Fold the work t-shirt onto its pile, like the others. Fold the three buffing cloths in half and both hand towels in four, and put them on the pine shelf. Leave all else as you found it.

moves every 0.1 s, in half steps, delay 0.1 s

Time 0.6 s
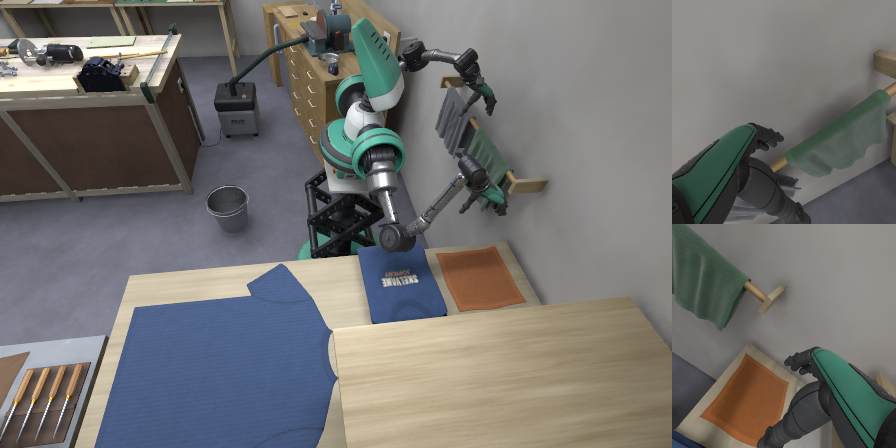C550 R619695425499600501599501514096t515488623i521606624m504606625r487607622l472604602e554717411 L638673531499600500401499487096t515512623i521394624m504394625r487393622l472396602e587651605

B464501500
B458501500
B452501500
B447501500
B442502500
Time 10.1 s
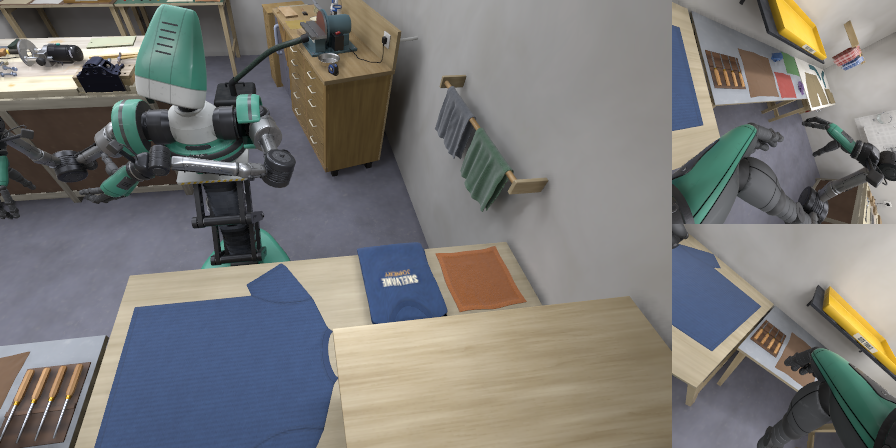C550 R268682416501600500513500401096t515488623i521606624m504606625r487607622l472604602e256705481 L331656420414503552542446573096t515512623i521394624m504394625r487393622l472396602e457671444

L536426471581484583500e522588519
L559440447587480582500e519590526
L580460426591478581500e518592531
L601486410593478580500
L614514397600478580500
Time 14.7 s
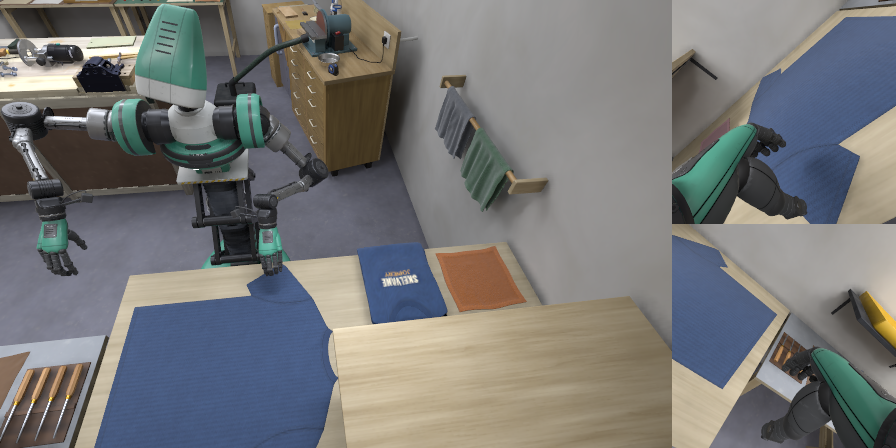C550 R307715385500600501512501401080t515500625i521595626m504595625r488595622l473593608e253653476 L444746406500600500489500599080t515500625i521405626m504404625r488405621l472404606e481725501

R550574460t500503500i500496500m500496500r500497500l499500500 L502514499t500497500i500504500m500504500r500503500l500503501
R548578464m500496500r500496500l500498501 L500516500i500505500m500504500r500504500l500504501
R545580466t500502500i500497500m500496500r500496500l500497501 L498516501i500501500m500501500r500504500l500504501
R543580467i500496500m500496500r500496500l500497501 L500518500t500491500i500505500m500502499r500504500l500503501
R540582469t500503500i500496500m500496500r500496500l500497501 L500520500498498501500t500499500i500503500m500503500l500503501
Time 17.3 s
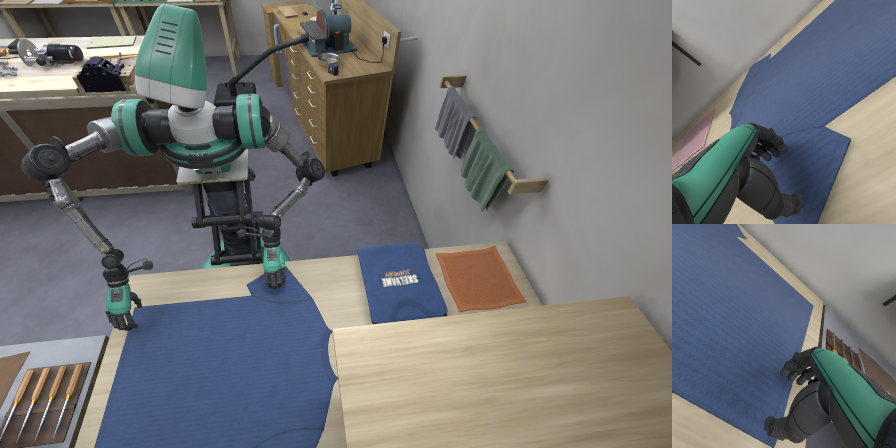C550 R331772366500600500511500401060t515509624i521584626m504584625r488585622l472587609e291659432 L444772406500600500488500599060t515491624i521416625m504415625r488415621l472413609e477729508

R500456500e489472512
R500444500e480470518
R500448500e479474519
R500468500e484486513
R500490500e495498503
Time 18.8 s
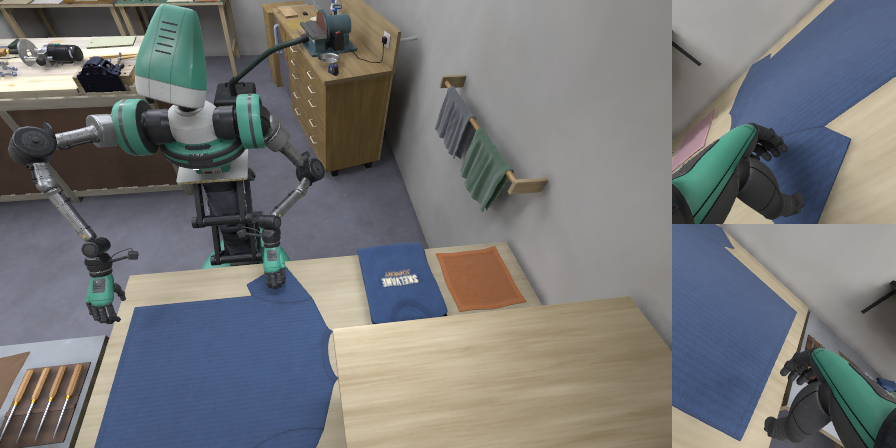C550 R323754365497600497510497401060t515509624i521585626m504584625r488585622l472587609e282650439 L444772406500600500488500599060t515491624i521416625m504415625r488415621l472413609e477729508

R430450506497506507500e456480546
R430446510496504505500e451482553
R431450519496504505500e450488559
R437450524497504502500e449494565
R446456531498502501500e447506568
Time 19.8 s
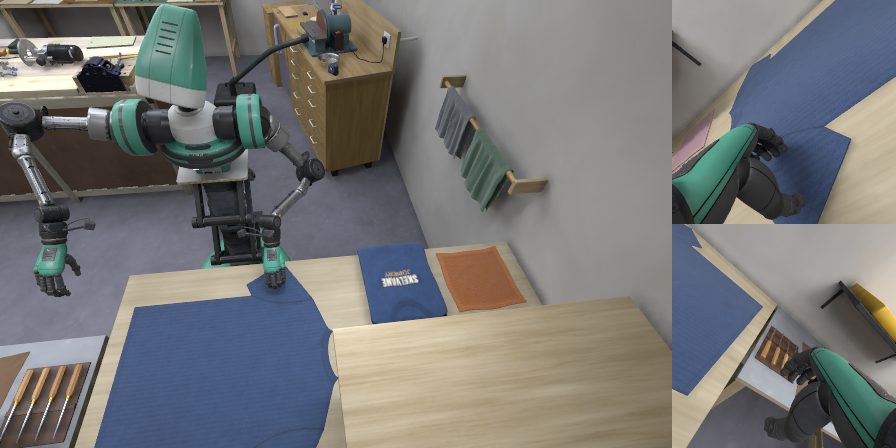C550 R296731376496599490505490401060t515509624i521585626m504584625r488585622l472587609e255652472 L444772406500600500488500599060t515491624i521416625m504415625r488415621l472413609e477729507

R484504513502516482500e472598542
R480520499500514488500e485608524
R475534488499512496500e499612510
R477546484500508500500e511616502
R490552481499504503500e521612496
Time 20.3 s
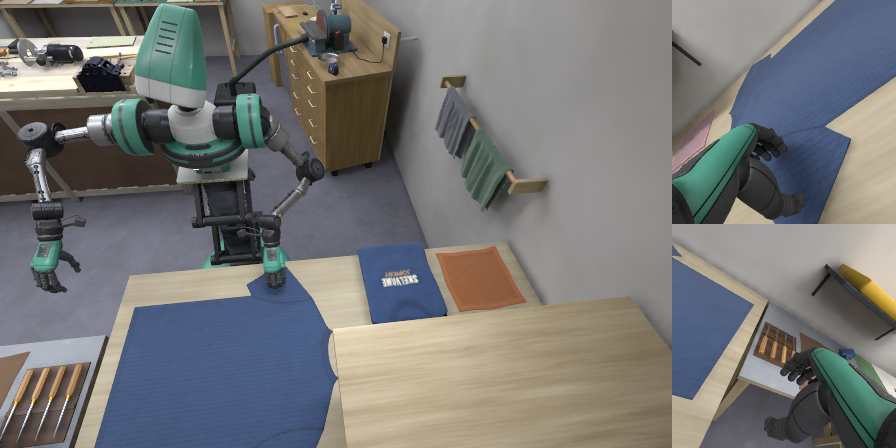C550 R292734378507599490492491401060t515509624i521585626m504584625r488585622l472587609e249679482 L444772406500600500488500599060t515491624i521416625m504415625r488415621l472413609e477729507

R504556481501500504500e531606489
R521556481502498503500e541602483
R536554481505496504500e550594477
R549550480505494504500e556584473
R559544480505494504500e560572471
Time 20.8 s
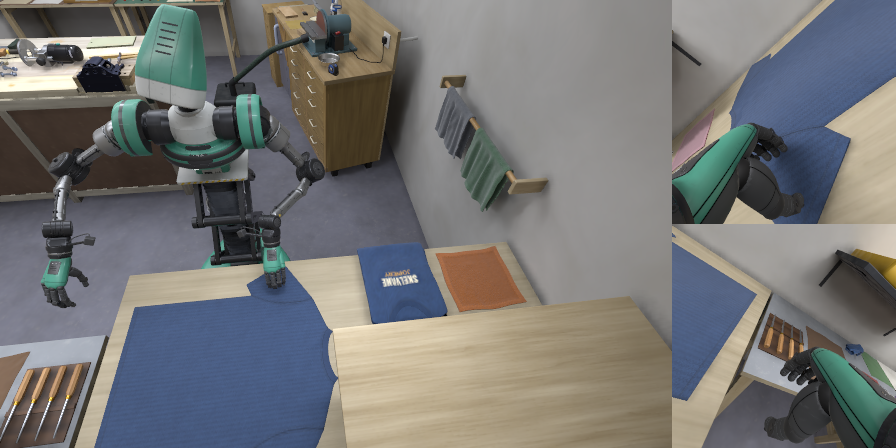C550 R295749373505600493492493401060t515509624i521585626m504584625r488585622l472587609e258708478 L444772406500600500488500599060t515491624i521416625m504415625r488415621l472413609e477730507

R567538482504492502500e561564469
R571530484504490502500e562554471
R572524486504488502500e562546471
R571514487502490503500e558536472
R567512489502490503500e553528475
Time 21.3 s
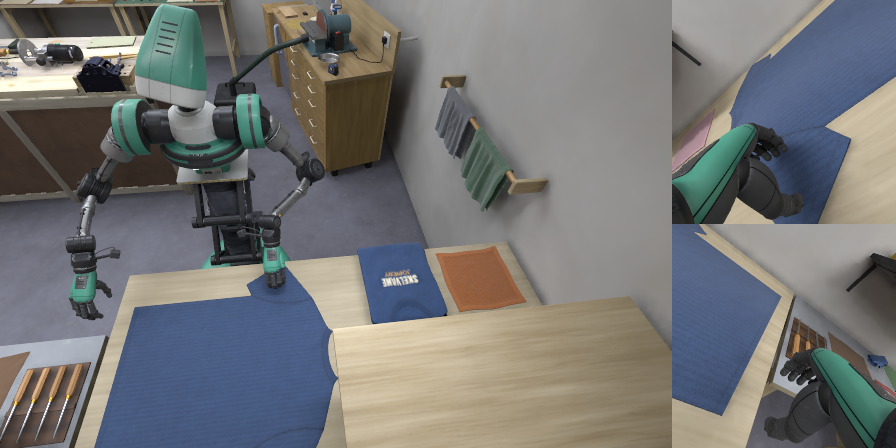C550 R313758368503600497502497400060t515509624i521585626m504584625r488585622l472587609e275724470 L444772405500600500488500599060t515491624i521416625m504415625r488415621l472413609e477729507

R558504490502490503500e548522478
R551502493502492503500e540516481
R543502496501494502500e532512486
R531498496500494500500e524508489
R519500500e516506495
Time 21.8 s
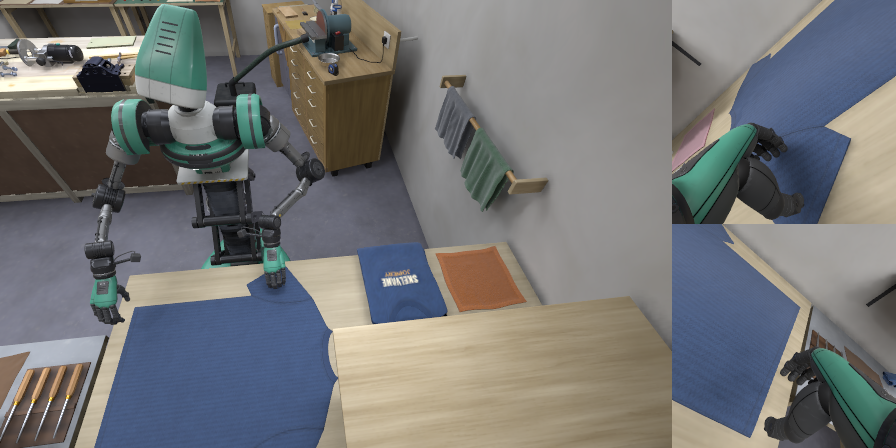C550 R329760366500600500510500400060t515509624i521585626m504584625r488585622l472587609e287730464 L444772406500600500488500599060t515491624i521416625m504415625r488415621l472413609e477729507

R507500500
hold
hold
hold
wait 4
R498510501 L500502500
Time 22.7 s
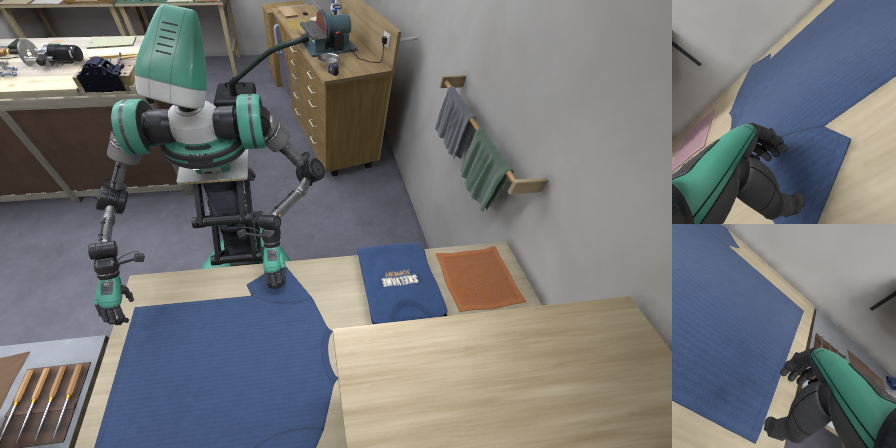C550 R331760366500600500511500401060t515509624i521585626m504584625r488585622l472587609e289731464 L444772406500600500488500599060t515491624i521416625m504415625r488415621l472413609e477729507

R498522501 L501504502
R500534500501498502500 L499506503
R500542500 L499508503500502500500
R497548499 L499510503
R497546499 L499510503
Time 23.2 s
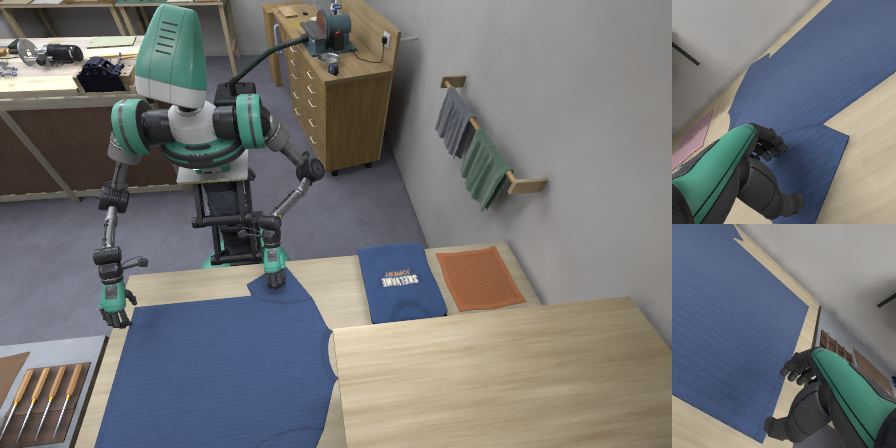C550 R331768366500600500512500401060t515509624i521585626m504584625r488585622l472587609e290732465 L444774406500600500489500599060t515491624i521416625m504415625r488415621l472413609e477729508

R500538500 L499508503
R500528500 L499506503
R500514500
hold
hold
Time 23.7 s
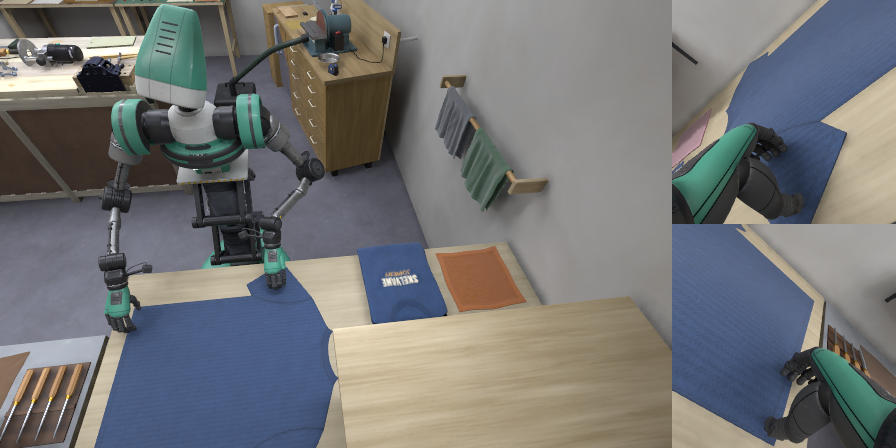C550 R331776366500600500512500401060t515509624i521585626m504584625r488585622l472587609e291733467 L444776407500600500489500599060t515491624i521416625m504415625r488415621l472413609e477730509

L500500500
R500502500 L500502500
R500504500 L500504500
R500506500 L500506500
R500506500 L500506500
R501506502 L500506500
R501506502 L500506500
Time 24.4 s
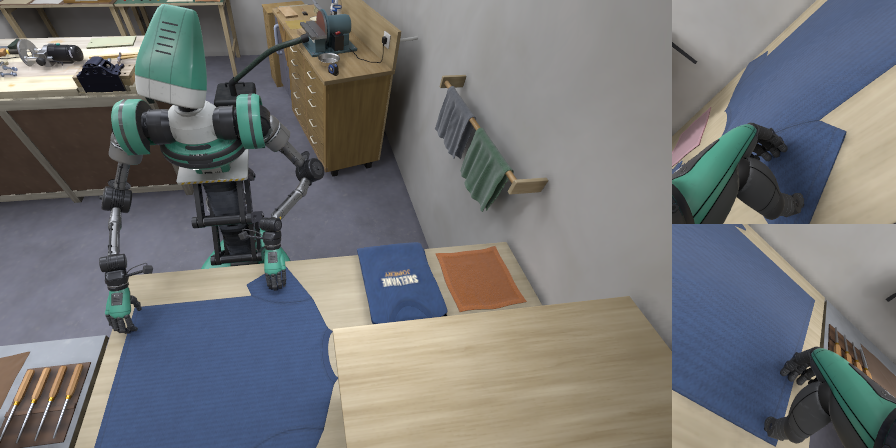C550 R331777366500600500512500401060t515509624i521585626m504584625r488585622l472587609e291733467 L444777406500600500489500599060t515491624i521416625m504415625r488415621l472413609e476730509

R500506500 L500506500502500499500
R498506501 L500506500
R498508501 L500506500500500500500
L500506500
L500508500
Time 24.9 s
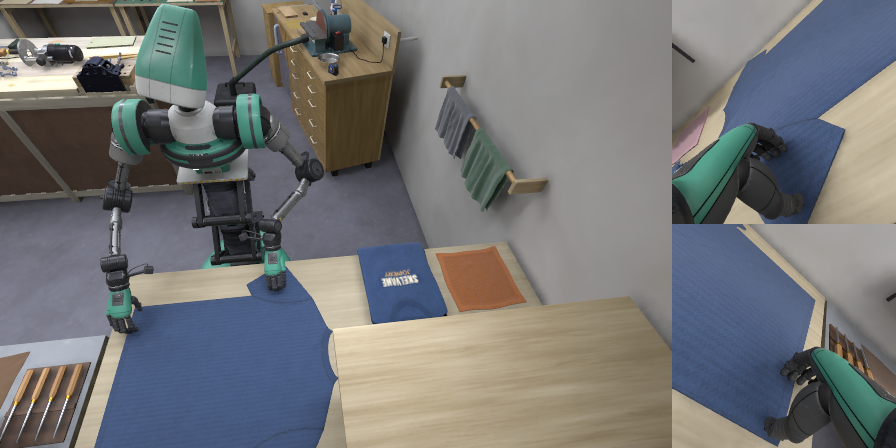C550 R331778366500600499512499401060t515509624i521584626m504584625r488585622l472587609e291734467 L444778406500600500489500599060t515491624i521416625m504415625r488415621l472413609e476730509

Ri500500499m500501501 L500508500
hold
R500508500
Lt500499500
hold
Rt500503500i500496500m500498500r500497500l500496500 Lt500496500i500503500m500503500r500503500l500504500
Rt500509500i500491501m500492500r500492500l500491500 Lt500491500i500508500m500508500r500508500l500509500
Rt500512500i500487501m500488500r500488500l500487500 Lt500487500i500512500m500512500r500512500l500513500
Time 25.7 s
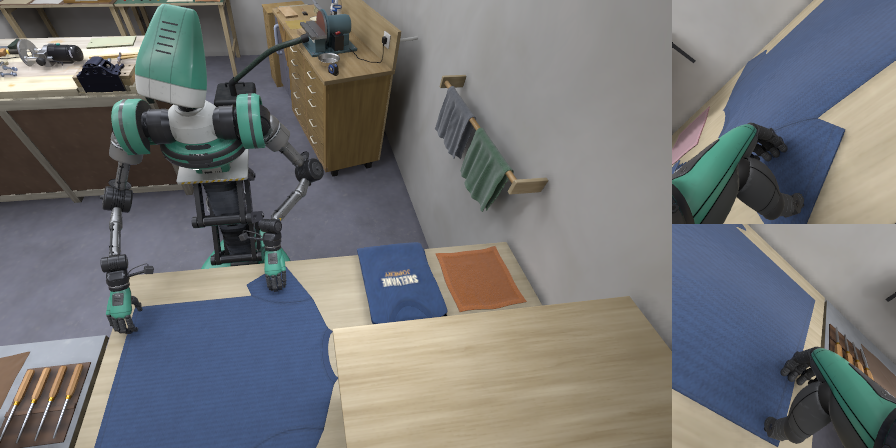C550 R331778366500600499512499401060t515509624i521584625m504584625r488585622l473586609e292734467 L444779406500600500489500599060t515491624i521416625m504416625r488415621l472414609e476730509

Rt500512500i500489500m500488500r500488500l500495500 Lt500488500i500512500m500512500r500512500l500505500
Rt500509500i500494500m500495500r500495500l500495500 Lt500496500i500502500m500501500r500505500l500503500
Rt500503500i500496500m500496500r500497500 Lt501485497i500508498m500503499r500504500l500504500
Rt500503500 Lt503473493i500513497m500506498r500503500l500505500
Rt501505499i500496499m500498500r500495500l500495500 L500506500t503471492i500515497m500508498
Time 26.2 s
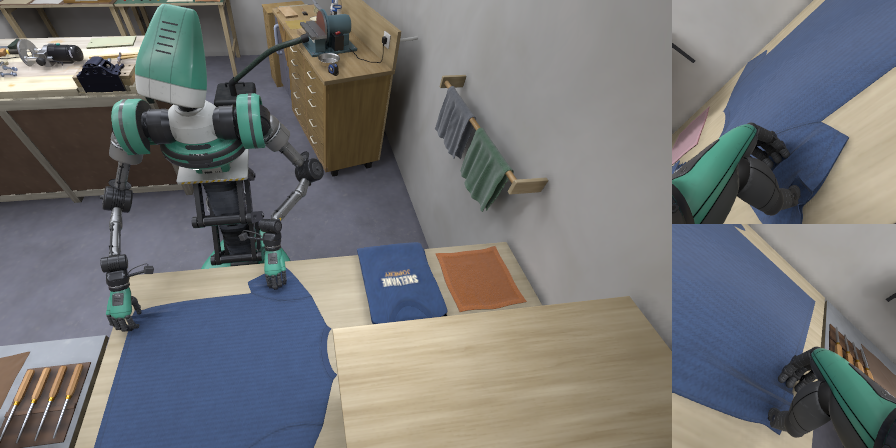C550 R331778366500600499512499401036t515521625i521572626m504572625r488572622l472574609e292734467 L444779407500600500489500599038t515480624i521427625m504426625r488428622l472426609e476730509

Rt501516497i500491498m500496499r500494500l500494500 Lt502481494i500512497m500508499r500504500l500504500
Rt502523494i500487497m500494498r500494500 L501504502t500495499i500507499m500506500r500506500l500506500
Rt501516496i500491498m500495499l500496500 L501506502t499505503i500503500r500507500l500507500
Rt500504499i500496499m500497500r500496500l500496500 Lt499508504i500501501m500501501l500506500
Rt499495502i500500501m500499501r500496500l500496500 Lt499508504r500505500l500505500
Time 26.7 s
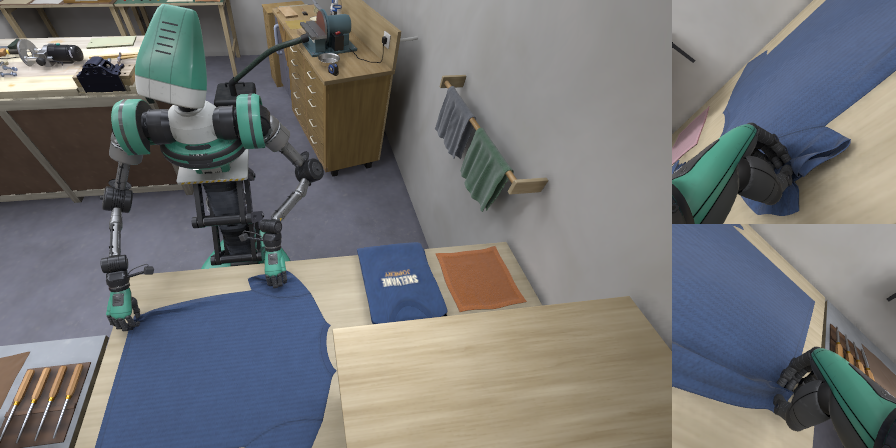C550 R331778366500600500512500401007t516540620i521561623m504565623r488565622l472567609e292734467 L444779406500600500489500599002t517456619i521440623m504437623r488436622l472434609e476731509

R498506501t499493502i500501501l500497500 Lt499508503i500499501m500500501
R498508501t500493502i500501501m500500501r500497500l500498500 Lt499507502m500500501
Rt500495502l500498500 Lt499507502i500499501r500502500l500501500
Rt500498501i500500501m500499501 Lt500504502i500500501
Rt501508498i500496499m500497500 Lt501494499i500505499m500503500
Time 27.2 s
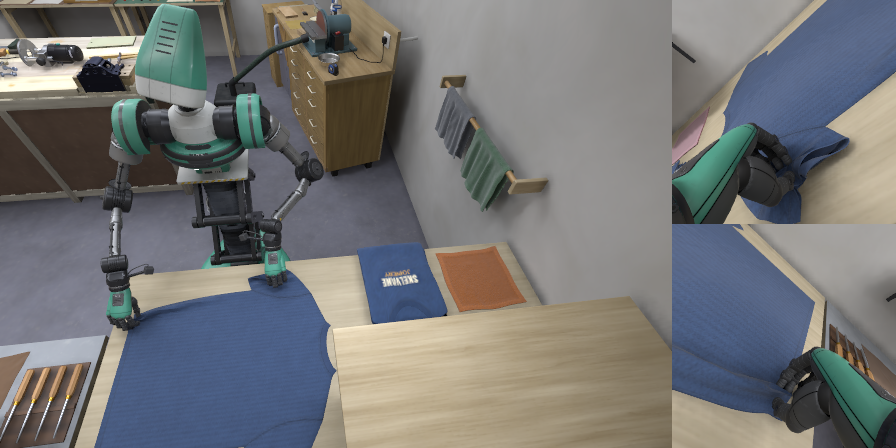C550 R331778366500600499512499401013t516534623i521560624m504564624r488559622l472562609e292734467 L444779406500600499489501599010t516463622i521440624m504438624r488442622l472439609e476731509

Rt502519493i500490497m500494498r500499500l500499500 Lt502484494i499510497m500506499l500501500
Rt502523491i500488496m500493498r500498500l500498500 Lt502479491i499513496m500508498r500501500l500502500
Ri499489497 Li499511496r500502500
Rm500495499r500498500l501498500 Lt502483493i500512496m500505499r500502500l501502500
Rt502518492i499488496m500495499r500498500l501498500 Lt502482492r500503500l501503500
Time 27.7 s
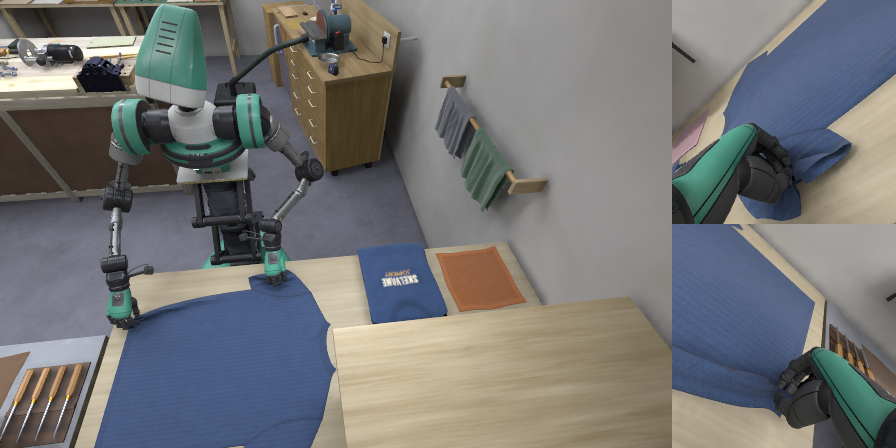C550 R331778366500600499512499401002t516541621i521557624m504559623r488557622l472559609e292734467 L444779406500600500489500599000t516457621i520443624m504444623r488444622l472441609e476731509

Rt502519491i500487495m500494498r500497500l500497500 Li500513495m501505498
Lt502481491i499514495m501505498r500503500l500503500
R498510501t502520491i500486495m500494498r500498500l500498500
hold
L500508500i499515494m500505498l500501500
R499504506t502521491i498486495m501494498r500499500l500499500 L499502503
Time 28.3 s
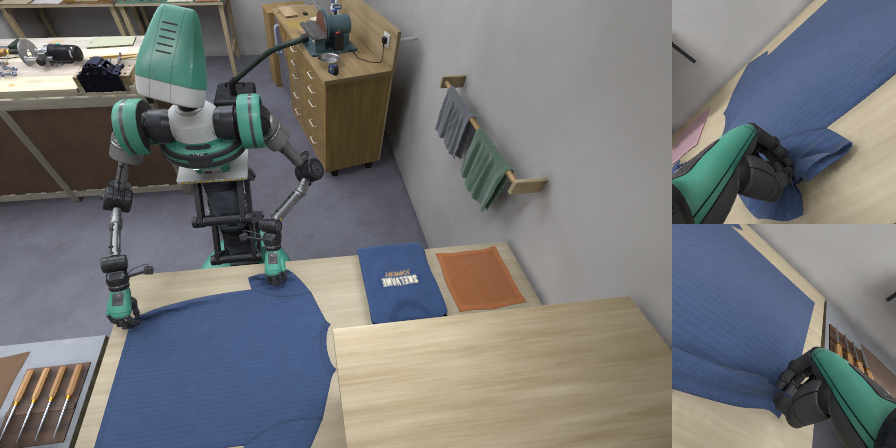C550 R331778366500600499512499401001t517541622i522557624m504557624r488554622l472556609e292734467 L444779407500600499489501599000t516457621i521443625m505446623r488447622l473446609e476730509

R499496510506500501500m501493498 L498492508504500499500t502480491r500501500
R497486517507502500500i498485494r500498500l500499500 L498478516506500501500
R496474524507502500500t502522490i499484494m500492497l500498500 L495466522506500501500i499516494m500505498l500501500
R496474534508500502500r500498500 L495468532507500500500t502480490r500501500
R494482542510500501500 L496474541510500501500i498517494m500505498
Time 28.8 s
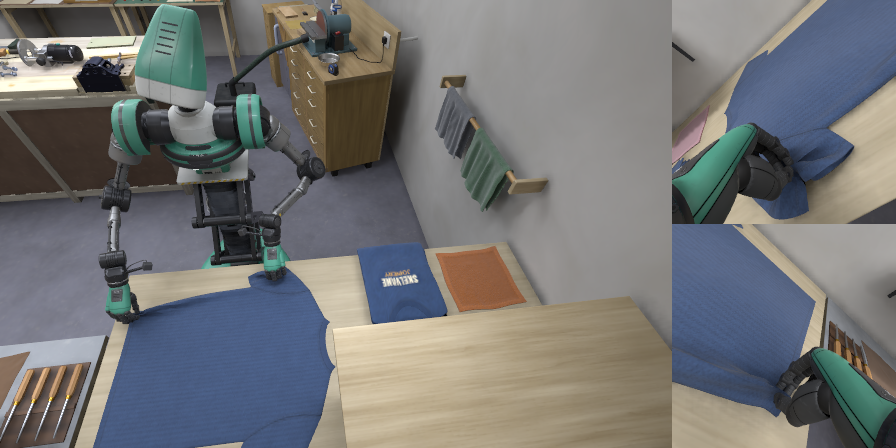C550 R330774370500600504511504401001t516541622i520557625m504556625r488552622l472554609e290733468 L443774410499600503489497599000t517456621i522443625m504447623r488448622l472447609e478729510

R494488545510500501500t502524489i500483494l500499500 L495482544513500501500t502480490r500501500l500501500
R496490545513500501500 L495488544513500501500
R496492545513500501500i499483493m501492497r500499500 L495490544513500501500i499517493m501505498r500501500l500501500
R496494548510500501500l500499500 L495490544510500501500i499517493
R496494548510500501500t502525489i499483493m501491497r500499500 L495492544510500501500
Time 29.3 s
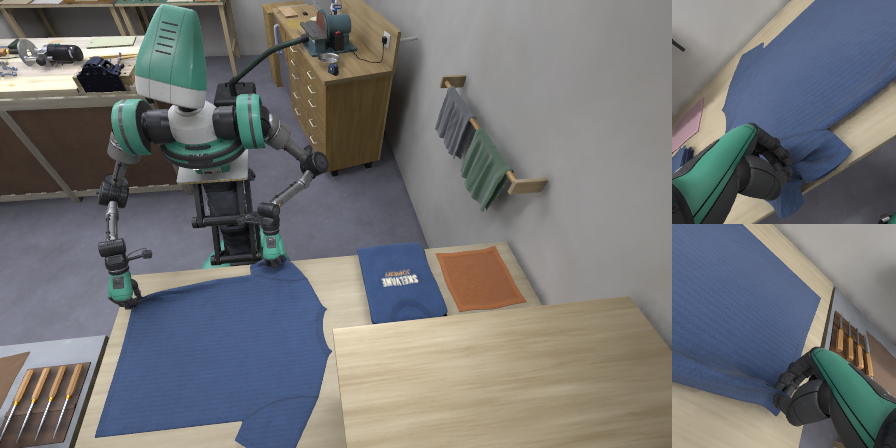C550 R329772383499599514511514402001t516540623i520556626m504556625r488550622l472553609e285733473 L442770423498599514489486598000t516455621i522444626m504447624r488450622l472448609e481726514

R496496548510500501500 L495494544510500501500
R496498548508500502500t503526488r500499500 L495496544508500502500t503480490
R495498547508500502500i497482493l500499500 L495498544508500502500
R495498547508500502500m500491496r500499500 L495498544507500500500
R496498548508500502500 L495498544507500500500
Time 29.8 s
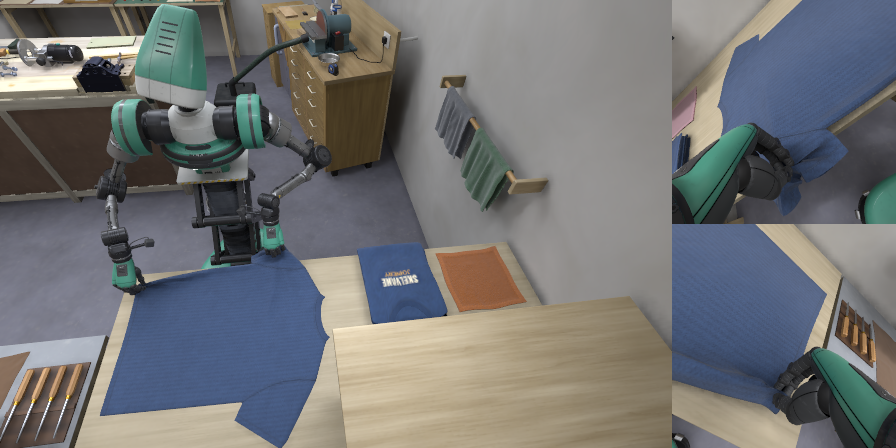C550 R327771396497598521511521403001t516540623i521556626m504555626r488549622l472551609e281733480 L440768435497598521489479597000t516455621i522444626m505447624r488450622l472448609e484722520

R496498541507500500500t503527487i500481492m500491496r500499500l501499500 L496498538507500500500
R496500531 L497500528506500501500
R499500517504498499500m501491496 L498500516504500499500
L499500506
R500500500
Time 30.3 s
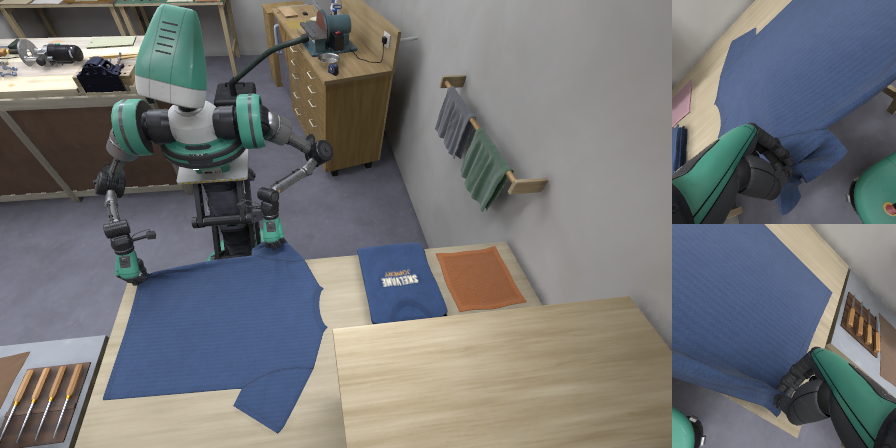C550 R326770405497597525511526404000t515540623i517556626m504554625r488548622l473550609e278732486 L439768443497597525489475596000t516455621i522444626m505447624r488450622l472448609e486719525

L500500500
hold
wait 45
L500498500
R499498498 L499488496
R499496498 L501476490501500502500
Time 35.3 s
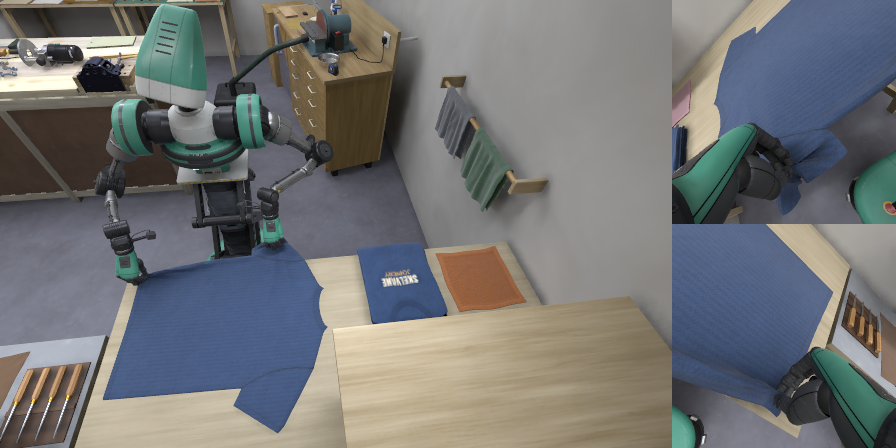C550 R326770405497597526511526404000t515540623i517556626m504554625r488548622l473550609e278732485 L439768443497597526489474596000t516455621i522444626m505447624r488450622l472448609e486719525

R499494496503502501500 L502464482
R500492493 L504456473503500501500
R502492492503500501500 L504454466506502501500
R502492492506500501500 L504458462
R500492488506500501500 L503462457504500499500
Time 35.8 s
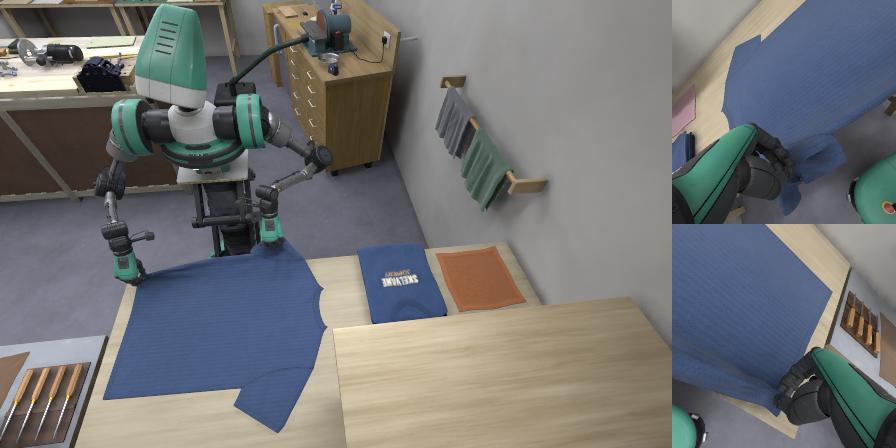C550 R326769403497596528511528405000t515540623i517556626m504554625r488548622l473550609e278732483 L440757436496596528490472595000t516455621i522444626m505447624r488450622l472448609e486721517

R501492487504500499500 L505468453506498501500
R500494486506500501500 L505472449506500501500
R500494486506500501500 L504476447506500501500
R501496483507500500500 L504480447507500500500
R501496483507500500500 L505482446506500501500
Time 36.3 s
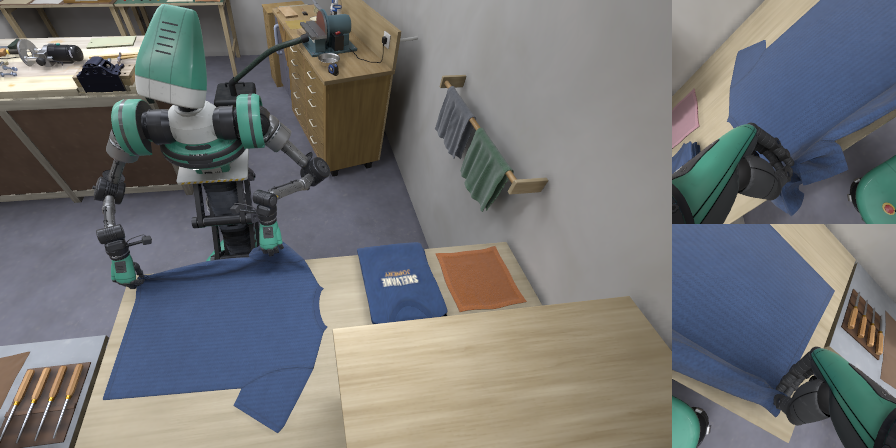C550 R326767400496594533510533406000t515540623i517556626m504554625r488548622l473550609e281732477 L441749423496594533490466594000t516455621i522444626m505447624r488450622l472448609e482723500

R501496483506500501500 L504484445506500501500
R501498483506500501500 L504490445506500501500
R501498483507500500500 L503496443504500499500
R501500483507500500500 L505500442504500499500
R502502482506500501500 L504510445506498501500
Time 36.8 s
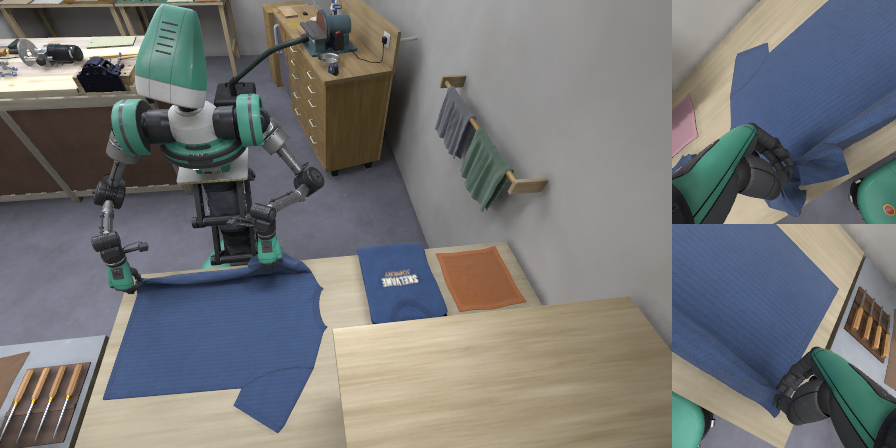C550 R327766395495592539510540409000t515539623i517556626m504554625r488548622l473550609e284731470 L442747407495592539490460591000t516455621i522444626m505447624r488450622l472448609e477722484

R501502483506502501500 L504518447506498501500
R501504483506502501500 L505524449504500499500
R501506483506500501500 L504528452504500499500
R502506484504500499500 L505532453503500501500
R500506486504500499500 L504534455503500501500
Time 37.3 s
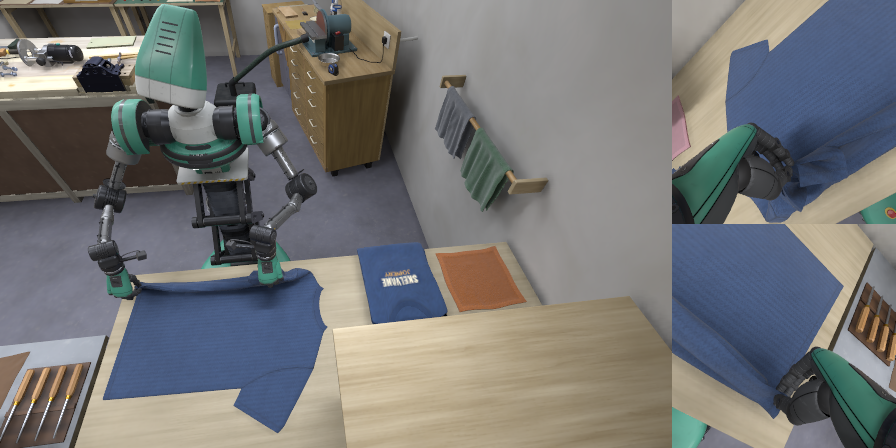C550 R327768390495589544509545411000t515539623i517556626m504554625r488548622l473550609e288730464 L443753393495589545490454589000t516455621i522444626m505447624r488450622l472448609e470720472

R500506486506500501500 L504534455504500499500
R501506483507500500500 L503534453504500499500
R502510484507500500500 L504536455503500501500
R500512486508500502500 L504538459503500501500
R500512486508500502500 L504540462503498501500
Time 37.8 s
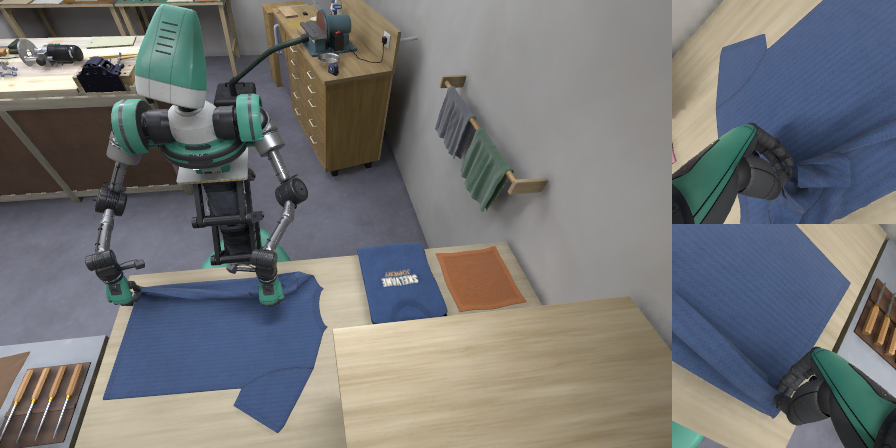C550 R327770386494586550509551414000t515539624i517556626m504554625r488548622l473550609e291729459 L445763381494587550491450586000t516455621i522444626m505447624r488450622l472448609e462716462

R501514487508500502500 L503542465503498501500
R501512490507500500500 L503536472
R500508493504500499500 L501524480
L501512490499500498500
hold
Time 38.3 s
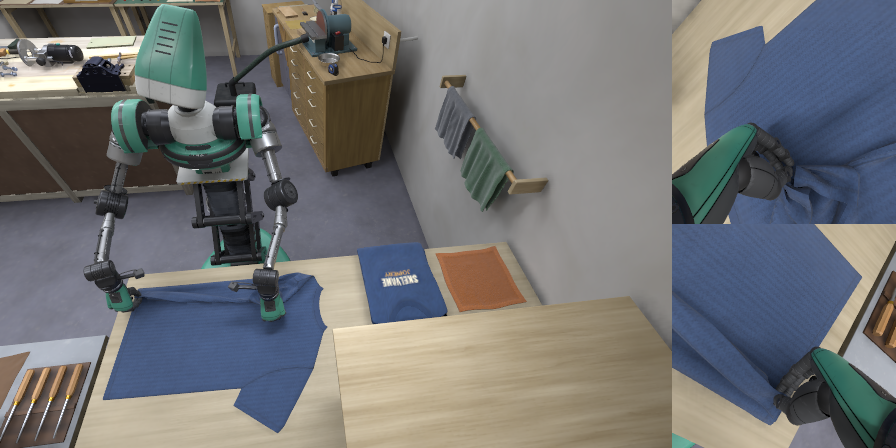C550 R328773384494583556509556418000t515539624i517555626m504554625r488548622l473550609e295727454 L445772374494585552491448585000t516455621i522444626m505447624r488450622l472448609e454711454

hold
hold
hold
hold
L500500500498500501500
R500498500497500499500t503522491i502485494m500494497r500502500l499502500 Lt502486494i498513495m500503499r499498500l500498500
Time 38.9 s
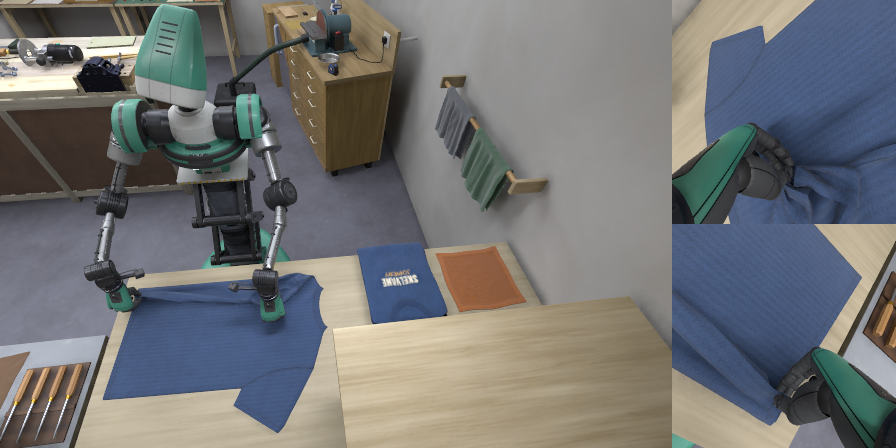C550 R328773384494583556509556418000t515539624i517555626m504554625r488548622l473550609e295727454 L445772374494585552490448585000t516455621i522444626m505447624r488450622l472448609e453711453

R502498499493500500500t501508497i503494497m500500499r499507500l500505500 L502498499494500499500t500499500i498505498m499499500r499494500l500494500
R501498497491500501500t500499500i502500499m500503500r500509500l500506500 L502498499492500498500t500509502i499499499m499495501r500493500l500492500
R500498500492500498500t499493501i502506500m500507500l500509500 L500498500493500500500t500514503i499495499m500491501r500490500
R500498500492500498500t499495501i501503500m500504500r500505500l500506500 L500498500493500500500t500511503i500497500m500494501r500495500l500496500
R499498498490500499500t499491501i501508500m500507500r500508500l499509500 L502498499493500500500t500510502i500493501m500493501r500493500l500493500
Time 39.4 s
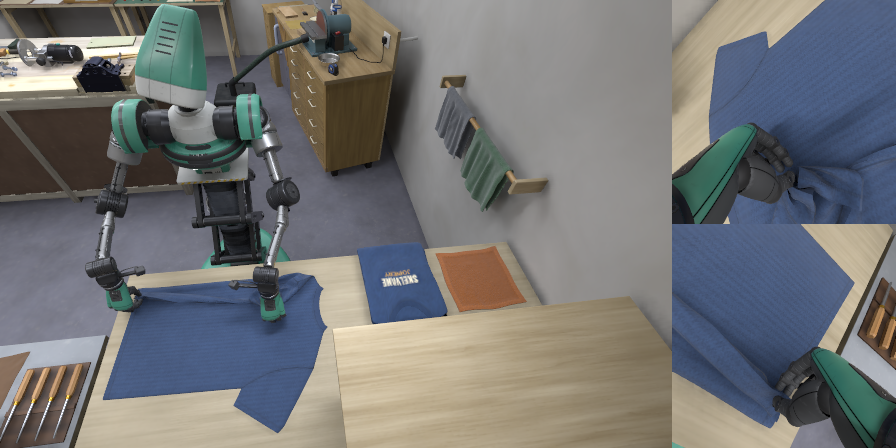C550 R328773383494586550510550414009t515535624i520559626m504559625r488557622l473558609e294728456 L445772373494588547490453588009t515465624i521441625m504440625r487441622l472440609e455713456

R500500500490500499500t500497500i500502500m500502500r500504500l500504500 L501498497493500500500t500503500i500497500m500497500r500497500l500495500
R500500500492500498500t500494500i500506500m500506500r500508500l500508500 L499500498492500498500t500505500i500494500m500494500r500493500l500492500
R502498499492500498500t500499500i500501500m500501500r500502500l500503500 L500500500492500498500t500501500i500499500m500499500r500499500l500498500
R502498499490500499500t500494500i500506500m500506500r500507500l500507500 L502500499493500500500t500506500i500494500m500495500r500494500l500494500
R502498499490500499500t500499500i500501500m500501500r500501500l500502500 L502500499493500500500t500502500i500498500m500499500r500498500l500498500
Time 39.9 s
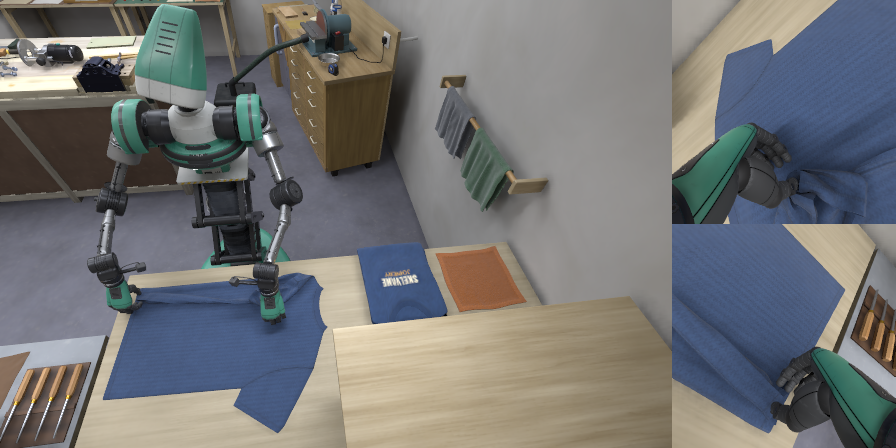C550 R328773382495590542510543410021t515529625i521565626m504565625r488565622l472567609e292729460 L446772372495592540490460591022t515472625i521435625m504434625r487434622l472432609e458716459

R500500500493500500500t500494500i500506500m500506500r500506500l500506500 L500498500493500500500t500507500i500493500m500493500r500493500l500493500
R499500498493500500500t501499500i500501500m500501500r500501500l500501500 L500498500494500499500t500502500i500498500m500498500r500499500l500498500
R499498498493500500500t501493500i500506500m500506500r500506500l500506500 L502500499494500499500t500506500i500494500m500494500r500494500l500494500
R500498500494500499500t500495500i500505500m500505500r500505500
L500498500497500499500
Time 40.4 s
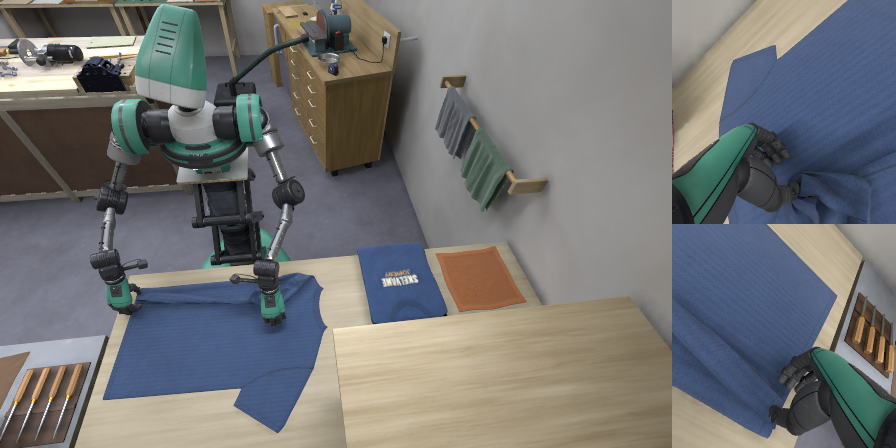C550 R328773382496593535510536407034t515522625i521571626m504571625r487572622l472574609e290730462 L446772372496594535490465593036t515478625i521428625m504428625r487427622l472425609e459718461

R500500500
L500500500
hold
hold
hold
R500490500496500501500 L499484503497500499500t500499500i500501500m500501500r500501500l500501500
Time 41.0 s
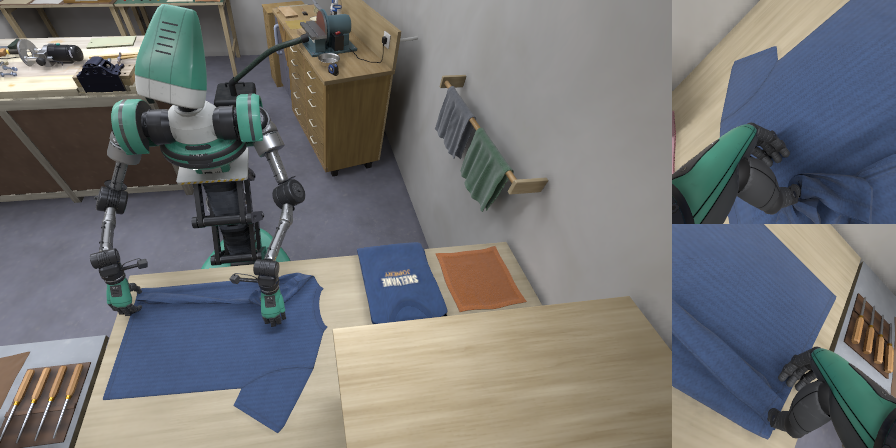C550 R328773382496594535510535407040t515520625i521574626m504574625r487575622l472576609e290730463 L446772372496594534489466593040t515480625i521426625m504426625r487425622l472423609e460718462

R500480500493500500500 L497468507493500500500t500497500i500503500m500503500r500503500l500502500
R501470502487498499500 L497452514489500498500t500495499i500502500m500501500r500506500l500506500
R501462502483498497500 L495444522486500497500t501489498i500504499m500502499r500506500
R500458500482494498500 L493454536483500499500t500496500i500504500m500505500e541512545
R502460499482488498500 L489472548483500499500t500497500i500503500m500502500r500503500l501503500
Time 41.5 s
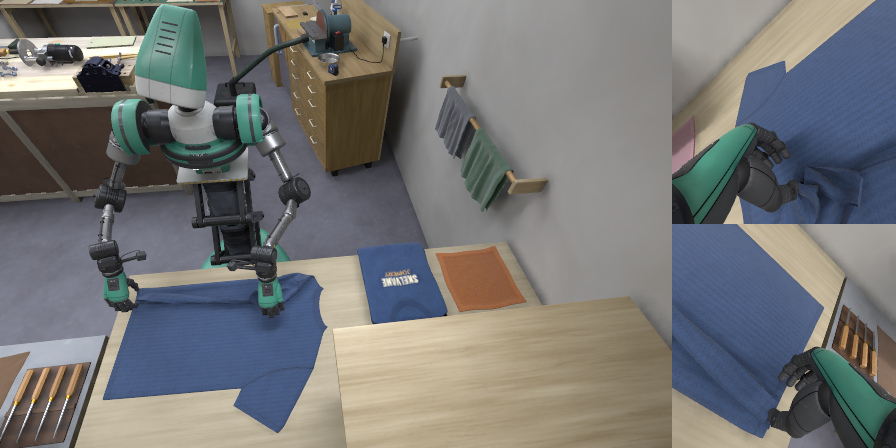C550 R328766381497597524512525404040t515520625i521574626m504574625r487575622l472576609e287731465 L445761375497597524489476596029t516473623i521429625m504428625r487431622l472428609e464720467

R502470499486482497500 L486488559487500499500t500490497i500507499m500504499r500503500l500504500
R501478497491478497500 L485498565492500498500t500498500i500503500m500503500r500505500l500505500
R501482497493476497500 L484504568493500500500t500499501i500503500m500504500l500504500
R499484498492476498500 L485508565493500500500i500502501m500503501r500505500l500505500
R499484498491474497500 L486512552t500499501i500503500m500504500
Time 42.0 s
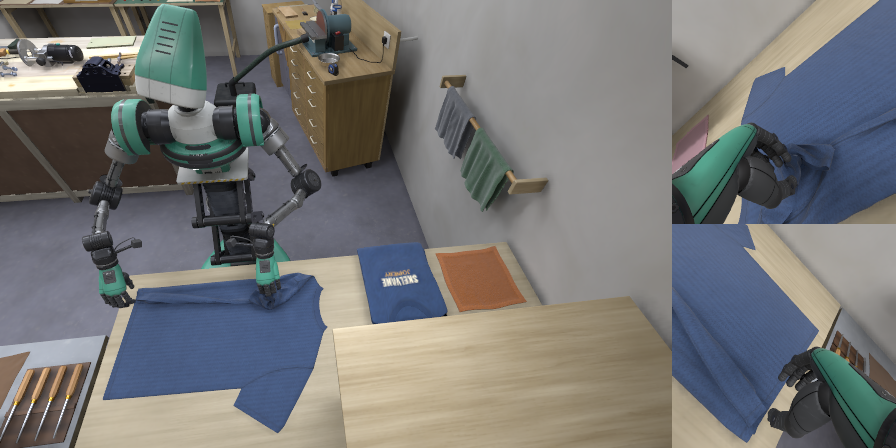C550 R328759380496599513530513406040t515520625i521574626m504574625r487575622l472576609e283729468 L441759391498599512488488599020t515469624i521435625m504434625r487437622l472434609e474725483

R501484497491472497500 L488516537497502499500t500497500i500504500m500505500
R499484496489472495500 L491532523t500496499i500502500m500501500
R501488497488472493500 L494548513500500500500t501488496i500506498m500503499
R501492497491478494500 L496546505t500499500i500501500m500501500
R501494497492486496500 L497536502t500494498i500503499m500503499
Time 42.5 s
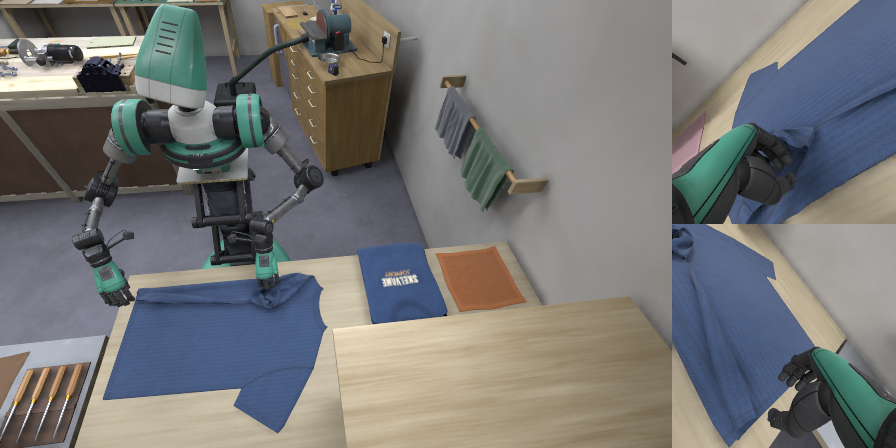C550 R329755379498600502554502416040t515520625i521574626m504574625r487575622l472576609e278727470 L439768399499599510489490599006t516461622i521441624m504439625r487439622l472437609e476727493

R499496498496494498500 L498520501t501490497i500505499m500504499
Lt500503501i500499500m500499500
Lt500500501i500501500m500500501
Lt499510503i500496501m500498501
L502500499i500498501
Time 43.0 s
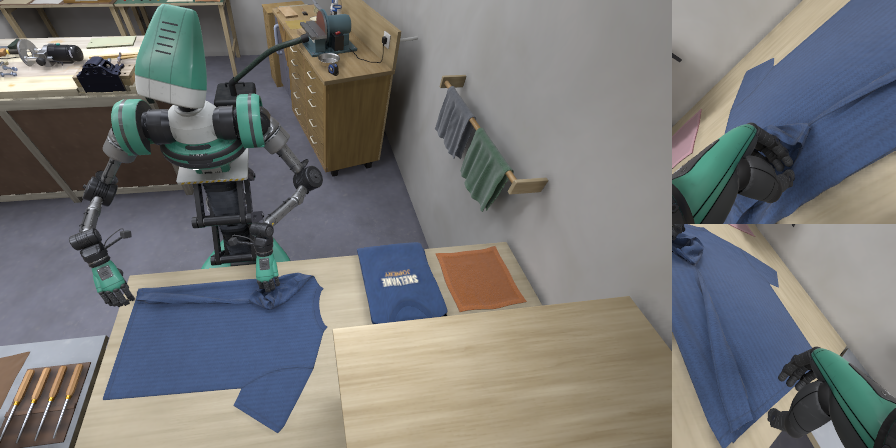C550 R329755379500600499558500418040t515520625i521574626m504574625r487575622l472576609e277726471 L438771399499599510489490599004t516460623i521442624m504440625r487439622l472437609e475728494

L502502492498500501500
L500504481
L497508471497500499500
L496510462494500499500
L499508458493500500500
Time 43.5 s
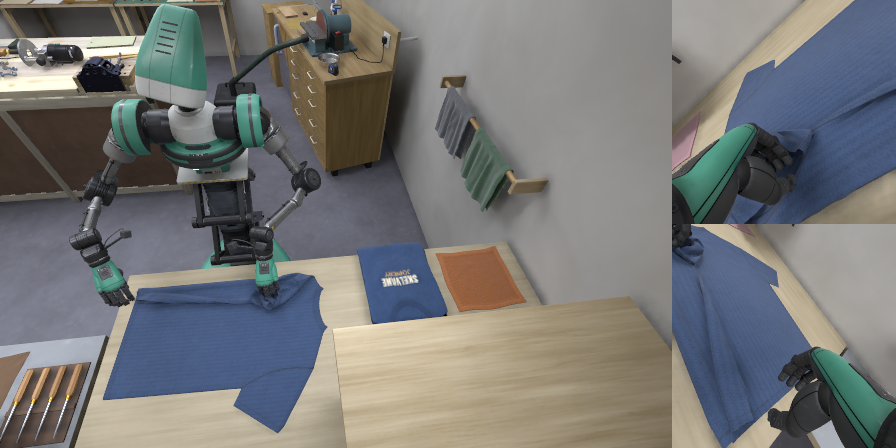C550 R329754379500600500557500418040t515520625i521574626m504574625r487575622l472576609e277726471 L438773394499600509489491599012t515466624i521440625m504440625r487439622l472437609e473729492

L499506458493500500500
L499506458
L499504458494500499500
R500500500 L500502457
L500502457496500501500
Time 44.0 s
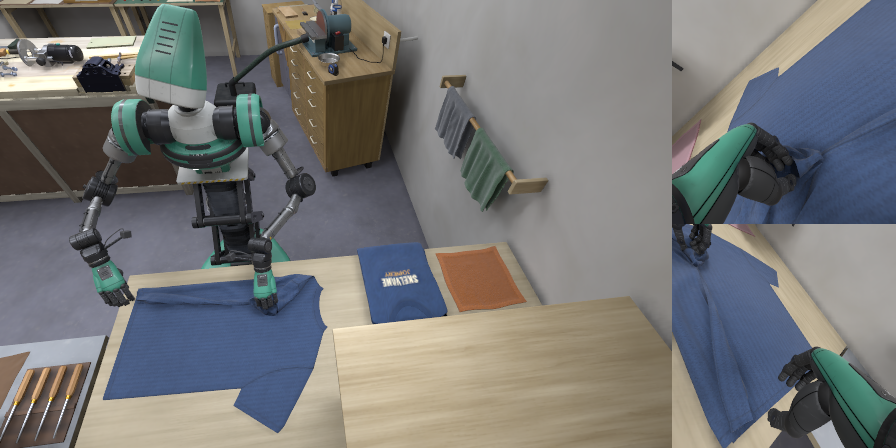C550 R329755379500600500557500418040t515520625i521574626m504574625r487575622l472576609e277726471 L438775382499600504489496599012t515467624i521440625m504440625r487439622l472437609e468729484

L500500457496498501500
L501500458494498499500
L500500457494500499500
L500500457494500499500
L500500457494500499500
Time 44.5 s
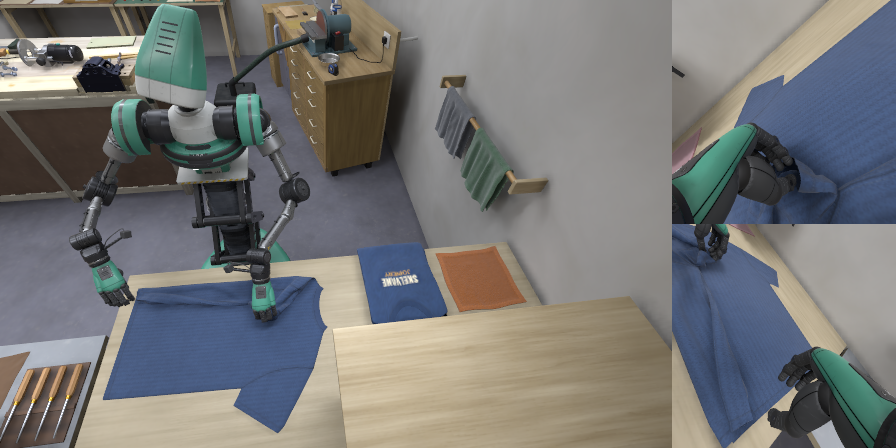C550 R329755379500600500557500418040t515520625i521574626m504574625r487575622l472576609e277726471 L438775370500600500488500599012t515467624i521440625m504440625r487440622l472437609e463728476

L499500458494500499500
L500498457493500500500
L500498457493500500500
L500500457494500499500
L501500458494500499500
